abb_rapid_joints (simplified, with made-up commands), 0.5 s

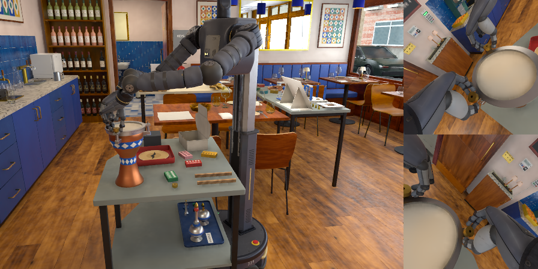R joints 43 16 -50 84 11 -82 57, 625 -94 298, 0 0 -100, 98 -20 0, 27, tips 15 27 124, 24 69 125, 6 69 125, -10 41 58, -22 41 53. L joints 64 23 -72 60 83 -50 -29, 660 83 298, 0 1 -100, -55 84 1, 28, tips 16 -26 124, 24 -69 125, 6 -69 125, -9 -41 58, -22 -41 53. Torso joints 929. Base. Camera 1029 1344 666, -51 -81 -30, -85 53 0
T_ROB_R: MoveAbsJ [42.9,15.8,-50.1,84.1,10.5,-81.5,56.7], v10, fine, tool0;
T_ROB_R: g_MoveTo 27.2;
T_ROB_R: Set_thumb [15.3,26.8,124.1];
T_ROB_R: Set_index [24.2,69.0,125.0];
T_ROB_R: Set_middle [6.2,69.0,125.1];
T_ROB_R: Set_ring [-9.6,41.5,57.7];
T_ROB_R: Set_little [-21.8,41.2,52.6];
T_ROB_L: MoveAbsJ [63.7,23.0,-72.4,59.9,82.6,-50.1,-29.4], v10, fine, tool0;
T_ROB_L: g_MoveTo 28.4;
T_ROB_L: Set_thumb [16.3,-25.6,124.1];
T_ROB_L: Set_index [24.1,-69.0,125.2];
T_ROB_L: Set_middle [5.6,-68.9,125.1];
T_ROB_L: Set_ring [-9.4,-41.2,57.9];
T_ROB_L: Set_little [-21.6,-40.7,52.7];
Set_torso [928.6];
Set_base [0.0,0.0,0.0];

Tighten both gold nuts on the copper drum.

T_ROB_R: MoveAbsJ [47.2,25.8,-53.2,81.5,44.4,-59.8,10.1], v80, fine, tool0;
T_ROB_R: g_MoveTo 30.4;
T_ROB_R: Set_thumb [15.3,24.8,124.1];
T_ROB_R: Set_index [23.2,69.0,125.0];
T_ROB_R: Set_middle [6.3,70.1,125.0];
T_ROB_R: Set_ring [-10.5,41.3,63.6];
T_ROB_R: Set_little [-21.2,39.1,58.3];
T_ROB_L: MoveAbsJ [60.6,23.5,-73.9,74.9,39.0,-57.1,42.3], v150, fine, tool0;
T_ROB_L: g_MoveTo 30.1;
T_ROB_L: Set_thumb [15.3,-24.6,124.1];
T_ROB_L: Set_index [24.1,-69.5,125.3];
T_ROB_L: Set_middle [6.6,-69.4,125.1];
T_ROB_L: Set_ring [-9.4,-40.1,64.4];
T_ROB_L: Set_little [-21.0,-39.0,56.9];
